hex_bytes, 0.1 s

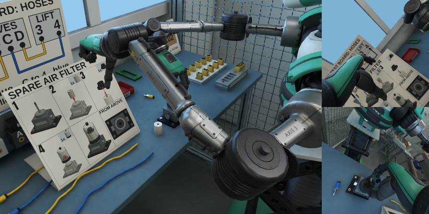R 43 500 845, -1 100 1, 71 1 -71, 45, tips 15 16 124, 24 76 126, 7 77 125, -10 43 55, -22 42 51. L -173 336 681, -34 90 26, 47 40 -79, 96, tips 15 12 123, 24 -105 124, 6 -106 125, -10 -40 67, -22 -39 60. Base. Camera 627, -1 56 83, 100 1 0

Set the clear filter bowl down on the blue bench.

8057F979D80280A8C3AE4800800800800800800800800800800800800800800800800800800800800800000800800800800800800800800800800800800800800800800800800
